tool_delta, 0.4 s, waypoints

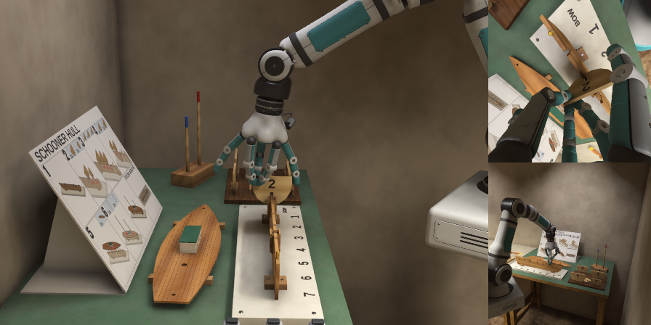R 30 383 1173, -15 99 0, -1 -1 -100, 2, tips 0 -9 146, 90 -29 145, 5 7 147, -6 7 147, -89 -29 145. Base. Camera 517, 0 28 96, 100 -1 0

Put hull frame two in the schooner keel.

R505500528500500500498t499518488i500500500m487485487r510489491l500500500
